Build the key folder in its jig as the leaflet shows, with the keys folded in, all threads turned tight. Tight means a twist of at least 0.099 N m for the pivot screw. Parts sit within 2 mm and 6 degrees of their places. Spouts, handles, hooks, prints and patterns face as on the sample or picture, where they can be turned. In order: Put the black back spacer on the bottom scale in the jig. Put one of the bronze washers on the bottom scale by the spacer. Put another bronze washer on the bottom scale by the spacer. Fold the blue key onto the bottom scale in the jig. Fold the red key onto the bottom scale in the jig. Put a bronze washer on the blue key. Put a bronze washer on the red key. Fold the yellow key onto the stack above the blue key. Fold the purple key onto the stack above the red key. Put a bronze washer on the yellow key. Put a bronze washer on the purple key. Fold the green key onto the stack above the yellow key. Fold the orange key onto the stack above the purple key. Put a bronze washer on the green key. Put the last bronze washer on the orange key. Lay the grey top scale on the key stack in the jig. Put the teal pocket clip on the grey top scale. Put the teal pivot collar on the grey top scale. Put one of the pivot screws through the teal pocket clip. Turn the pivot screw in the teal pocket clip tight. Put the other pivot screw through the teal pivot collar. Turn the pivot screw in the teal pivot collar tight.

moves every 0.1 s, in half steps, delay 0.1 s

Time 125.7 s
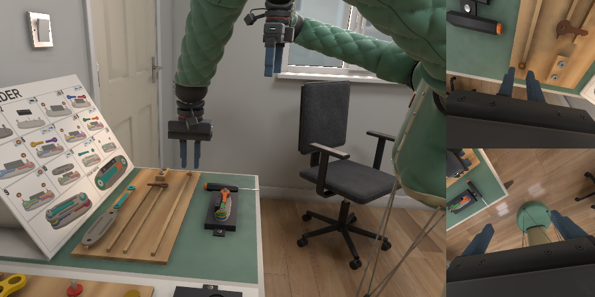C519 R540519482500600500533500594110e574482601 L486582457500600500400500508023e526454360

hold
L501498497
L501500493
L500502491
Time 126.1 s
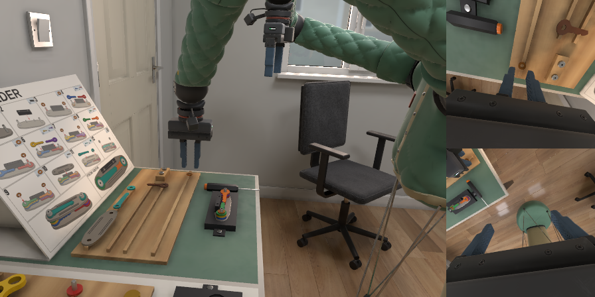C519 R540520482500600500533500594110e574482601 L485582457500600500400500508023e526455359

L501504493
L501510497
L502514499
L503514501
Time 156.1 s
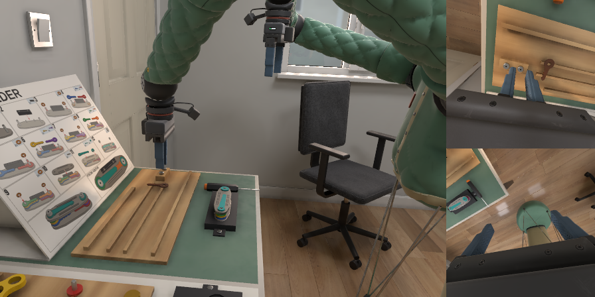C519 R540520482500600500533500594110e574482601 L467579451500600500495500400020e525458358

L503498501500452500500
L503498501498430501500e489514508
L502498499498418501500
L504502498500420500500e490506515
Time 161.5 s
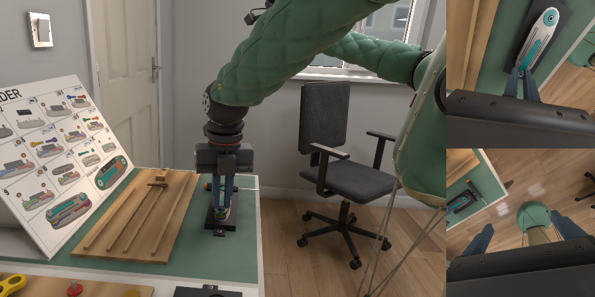C519 R540519482500600500533500594110e574483602 L508580402500600500599500516012e563457309

hold
hold
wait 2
L503496501500528500500
L503496501500558500500
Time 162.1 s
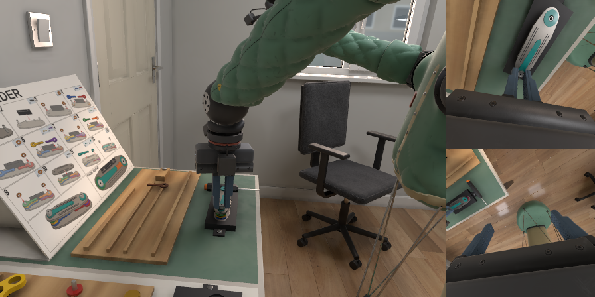C519 R540519482500600500533500594110e574483602 L508580402500600500599500514012e563458309

L502496499500584500500
L502496499500600500500
L502498499500608500500
L503498501500612500500
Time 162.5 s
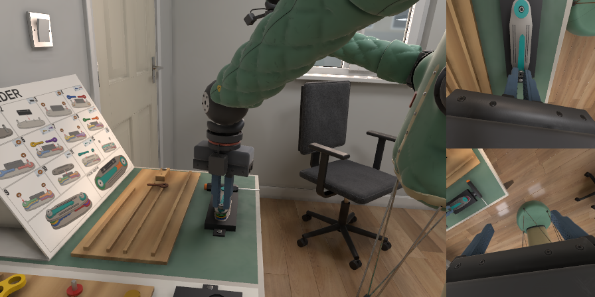C519 R540519482500600500533500594110e574483602 L508580401500600500588500452012e563463306

L503498501500612500500
L503498501500612500500
L502498499500614500500
L502498499500612500500
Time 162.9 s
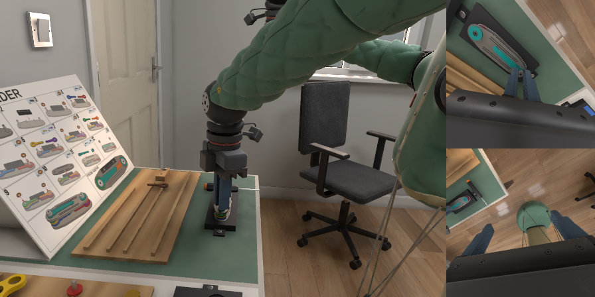C519 R540520482500600500533500594110e574483602 L508580401500600500526500403012e563468303

L502498499500612500500
L502498499499610503500
L502498499499610503500
L502498499500612500500
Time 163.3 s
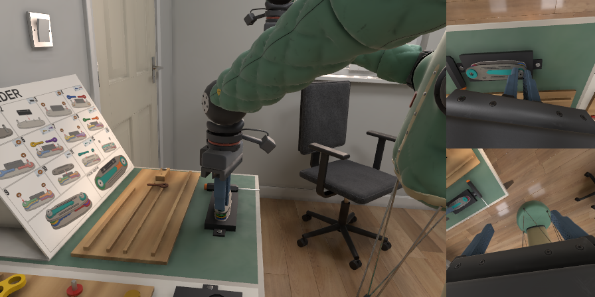C519 R540520482500600500533500594110e574483602 L508580401500600500448500414012e564471301

L502498499500614500500
L502498499498610501500
L503498501498612501500
L503498501498610501500e489512501
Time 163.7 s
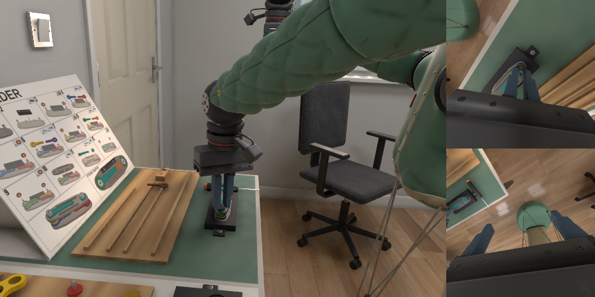C519 R540519482500600500533500594110e574483602 L508580401500600500402500480012e564474300

L502498499500610500500
L502498499500610500500
L503498501500612500500
L503498501499612503500
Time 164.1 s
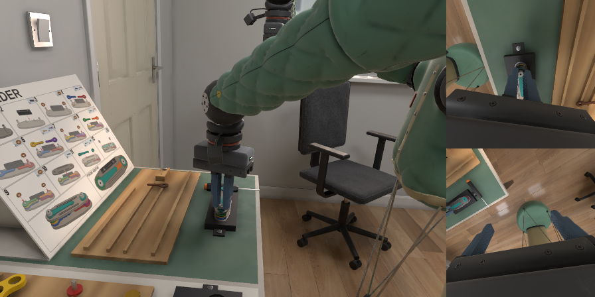C519 R540520482500600500533500594110e574483602 L508580401500600500418500557012e564477299

L503498501501612502500
L503498501500612500500
L503498501500612500500e489508506
L503498501500612500500
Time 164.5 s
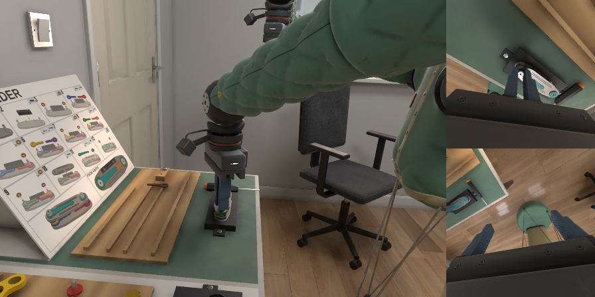C519 R540519482500600500533500594110e574483602 L508580401500600500485500599012e564478298

L503498501500610500500
L503498501500608500500
L503498501500594500500
L503498501501572502500e491508505
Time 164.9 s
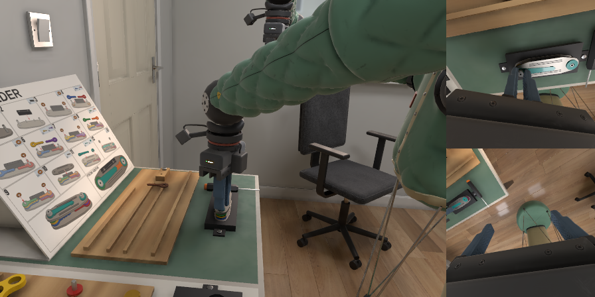C519 R540519482500600500533500594110e574483602 L508580401500600500560500580012e564480298

L503498501501542502500
hold
hold
hold
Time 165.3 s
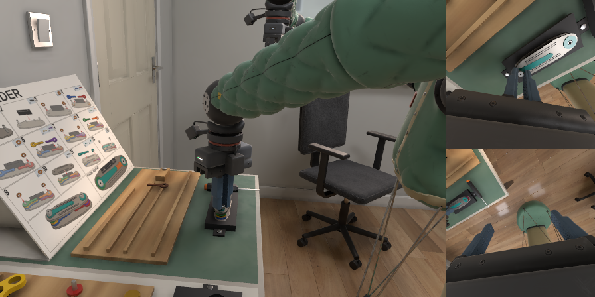C519 R540519482500600500533500594110e574483602 L508580401500600500579500562011e564481297

L503498501500500500510
L503498501500500500508
hold
hold
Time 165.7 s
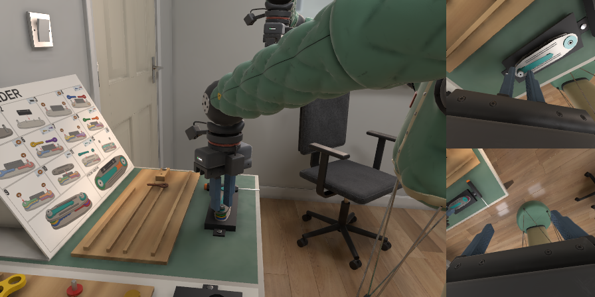C519 R540520482500600500533500594110e574483602 L508581402500600500579500562019e564481297

L503496501498484501500
L503496501498458501500
L503496501500430500500
L503496501500406500500e490496507
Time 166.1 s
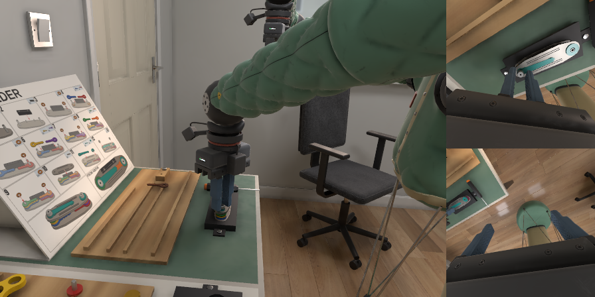C519 R540519482500600500533500594110e574483602 L508580402500600500558500581019e564480298

L502496499500394500500
L502496499500390500500
L503496501500388500500
L503496501501388502500
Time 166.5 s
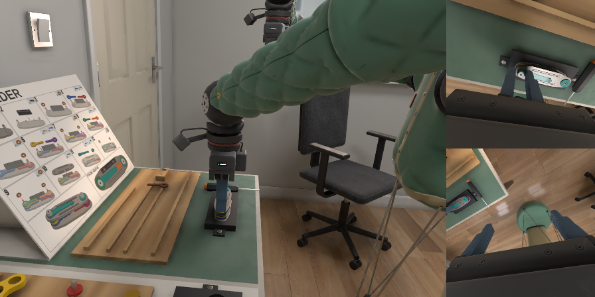C519 R540520482500600500533500594110e574483602 L508580401500600500484500599019e564478298

L503496501501388502500
L503496501500390500500
L503496501499388498500e485488515
L503496501500390500500
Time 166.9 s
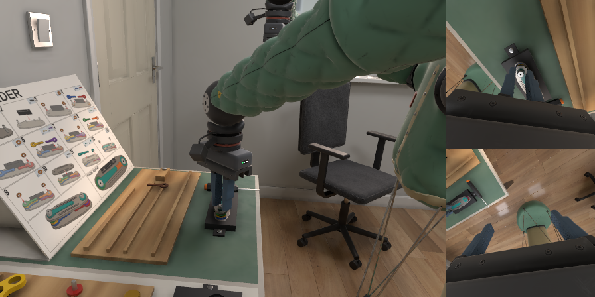C519 R540519482500600500533500594110e574483602 L508580402500600500417500556019e564476299

L503498501500388500500
L503496501500390500500
L503496501500390500500
L504496500500386500500
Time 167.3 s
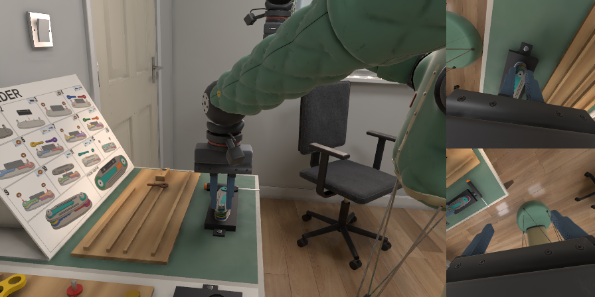C519 R540520482500600500533500594110e574483602 L508580402500600500402500478019e564474300

L503496501500390500500e489488513
L503496501500390500500
L502496499500388500500
L502496499500390500500
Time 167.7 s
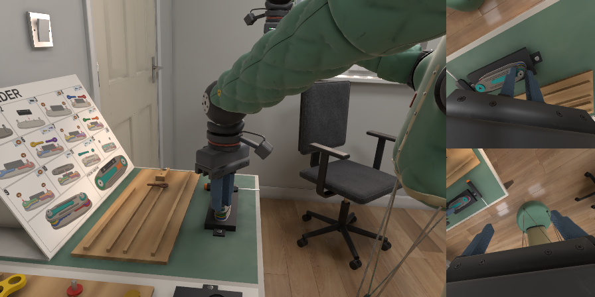C519 R540520482500600500533500594110e574483602 L507580401500600500448500414019e564471302

L503496501500388500500
L503496501500388500500
L503496501500390500500
L503496501500390500500e490486515
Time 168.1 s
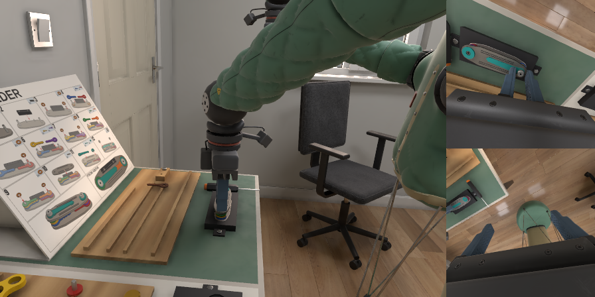C519 R540520482500600500533500594110e574483602 L508580401500600500527500404019e563466304

L503496501500388500500
L503498501500390500500
L503496501500390500500
L504496500500386500500
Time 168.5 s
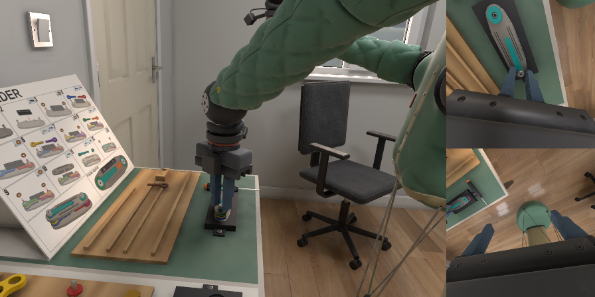C519 R540519482500600500533500594110e574483602 L508580401500600500588500453019e563462306

L503496501500396500500
L503496501500414500500
L503496501498442501500
L503496501499474503500
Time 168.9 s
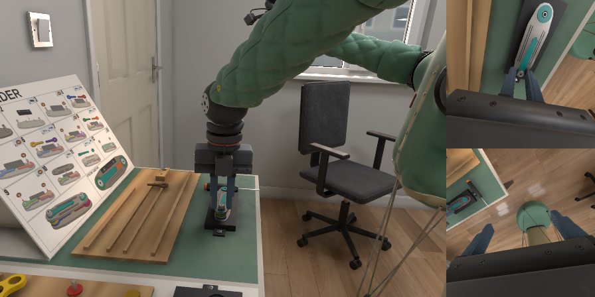C519 R540520482500600500533500594110e574483602 L508580401500600500599500513019e563458309

hold
L502498499500500500500
hold
L503496501
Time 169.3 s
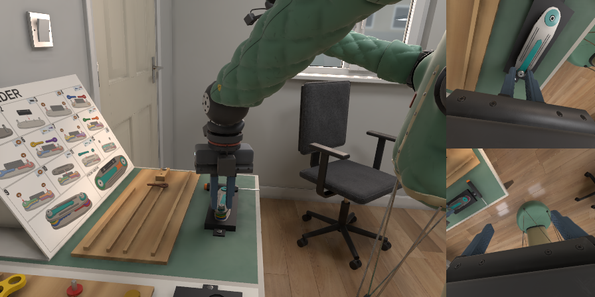C519 R540519482500600500533500594110e574483602 L507580401500600500599500516019e563458309

L503496501500500500481
hold
L503496501
hold
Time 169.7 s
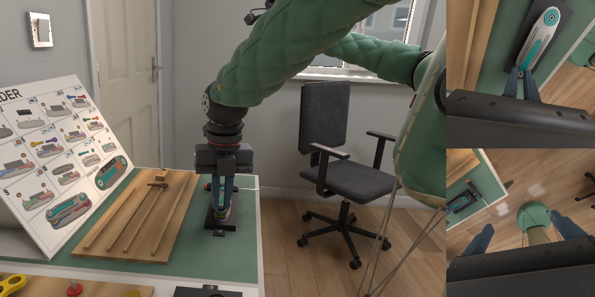C519 R540519482500600500533500594110e574483602 L507580401500600500599500516012e563458309

L503496501500514500500
L503496501500540500500
L503496501500570500500
L503496501500594500500
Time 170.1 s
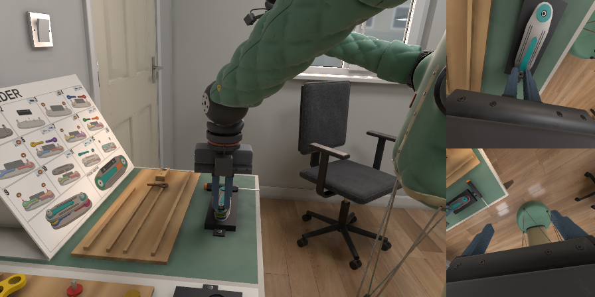C519 R540520482500600500533500594110e574483602 L507580401500600500599500488012e563460308

L503496501500606500500
L504498500500610500500
L503496501500612500500
L503496501500610500500
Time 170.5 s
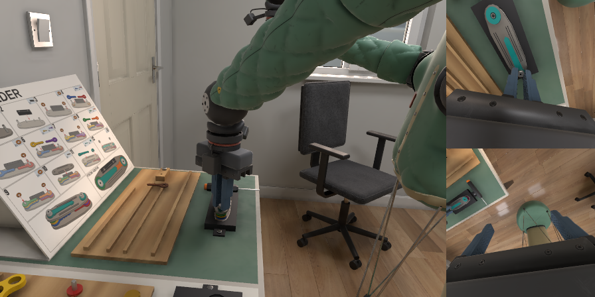C519 R540520482500600500533500594110e574483602 L508580401500600500562500421012e563465304

L503496501498612501500
L504496500498610501500
L504496500498614501500
L503498501499610498500
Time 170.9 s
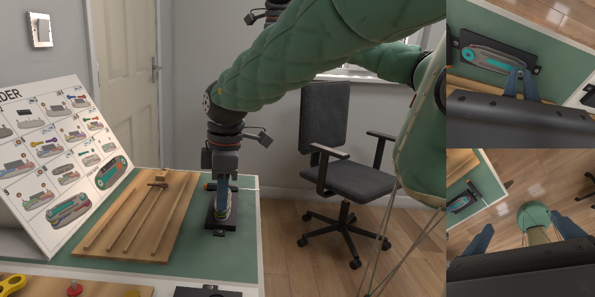C519 R540520482500600500533500594110e574483602 L508580402499600500484500401012e564469302

L502498499499610498500
L502496499498612501500
L502496499498614501500
L502496499498612501500e490516498
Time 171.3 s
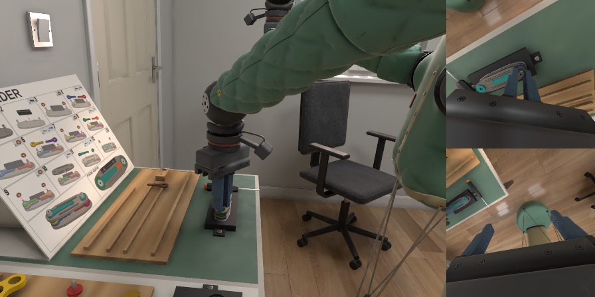C519 R540520482500600500533500594110e574483602 L508580402500600500418500443012e564472301

L502496499500612500500
L502496499500614500500
L502496499498610501500
L502496499499610503500
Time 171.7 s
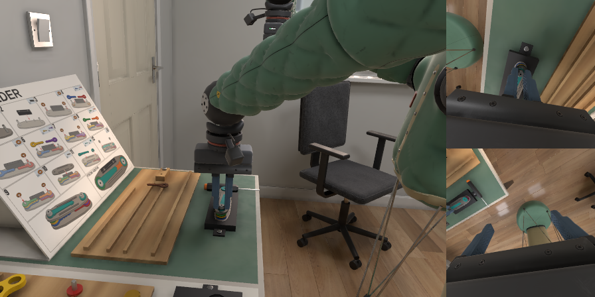C519 R540520482500600500533500594110e574482602 L508581402501600500402501520012e564475300

L502496499499612503500
L502496499500612500500
L502496499500612500500e492508502
L502496499501610502500
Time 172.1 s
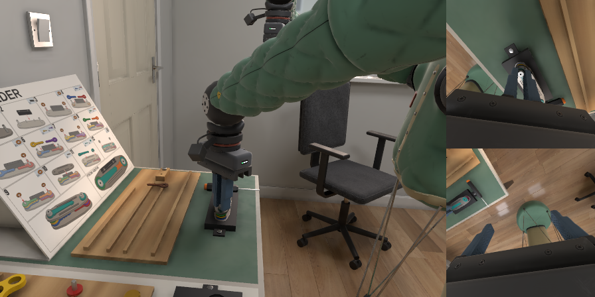C519 R540520482500600500533500594110e574483602 L508581401501600500448500585012e564478299

L502496499499612503500
L502496499498612501500
L501496502498612501500e488508504
L501496502500610500500
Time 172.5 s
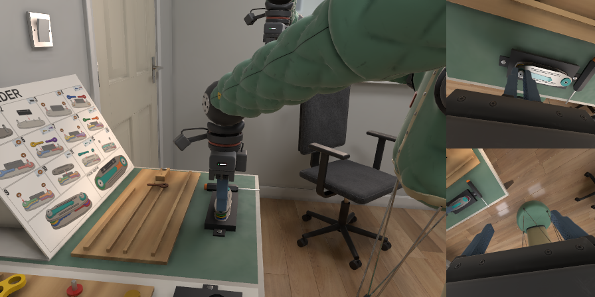C519 R540519482500600500533500594110e574483602 L508581401500600500526500597012e564480298

L502496499500602500500
L502496499500584500500
L503496501501556502500
L503496501501526502500
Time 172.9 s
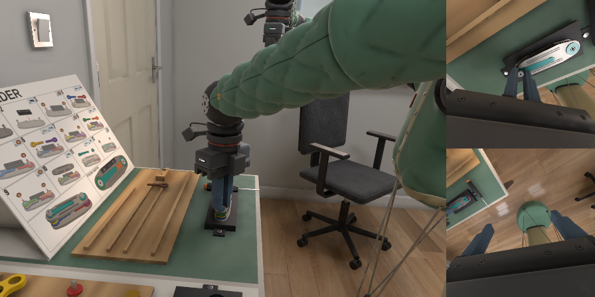C519 R540520482500600500533500594110e574483602 L508581401500600500577500564012e564481297

L503496501500506500500
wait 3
L503496501500500500510
L503496501500500500507
hold
hold
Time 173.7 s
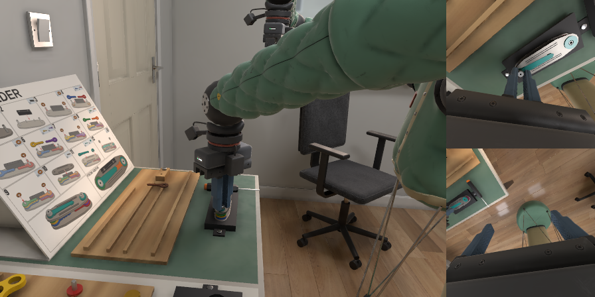C519 R540520482500600500533500594110e574483602 L508581401500600500579500562012e564481297

hold
hold
L503496501500496500500
L503496501500474500500
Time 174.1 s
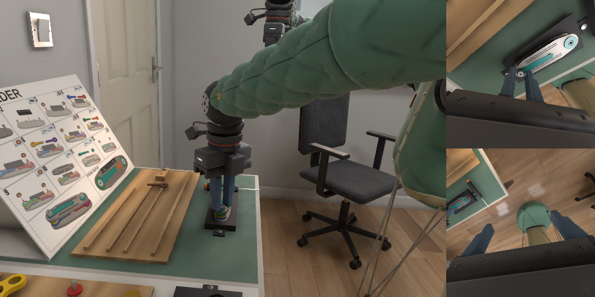C519 R540520482500600500533500594110e574483602 L508581402500600500578500563019e564481297

L503496501498446501500
L502496499498416501500
L503496501500398500500
L504496500501392502500e494496506
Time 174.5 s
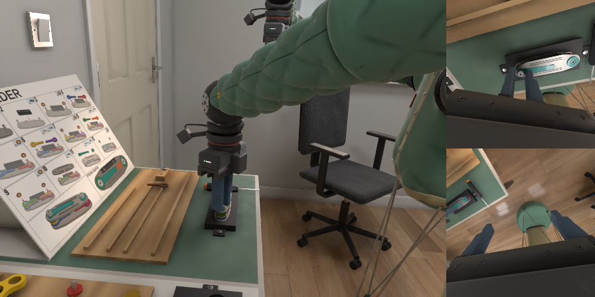C519 R540520482500600500533500594110e574483602 L508580401500600500533500594019e564479298

L503496501501390502500
L503496501500388500500
L503496501500386500500
L503496501500388500500e489490513
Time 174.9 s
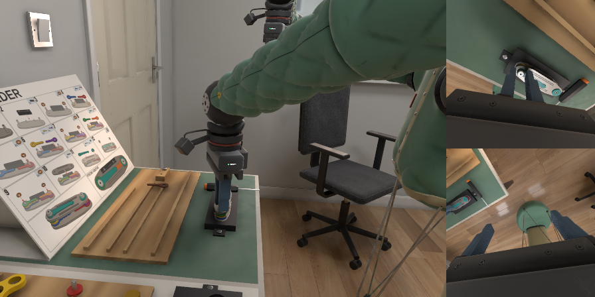C519 R540519482500600500533500594110e574483602 L508580402500600500455500589019e564477299

L503498501500388500500
L502498499500390500500
L502496499500388500500
L503496501500388500500
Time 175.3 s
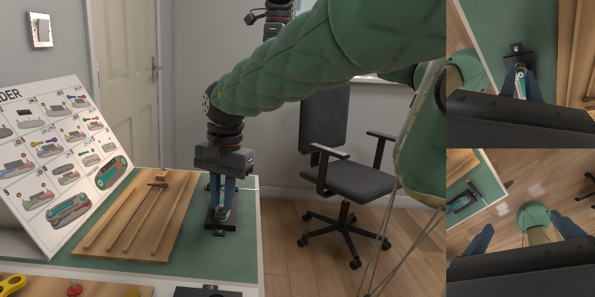C519 R540520482500600500533500594110e574483602 L508581401500600500404500529019e564476299

L503496501500388500500e489488513
L503496501500388500500
L503496501500388500500
L503496501500388500500
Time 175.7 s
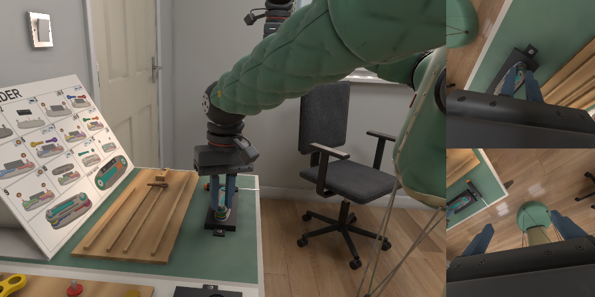C519 R540520482500600500533500594110e574483602 L508581401500600500413500450019e564473301

L504496500500390500500
L504496500500388500500e489488513
L503496501500388500500
L503496501500388500500
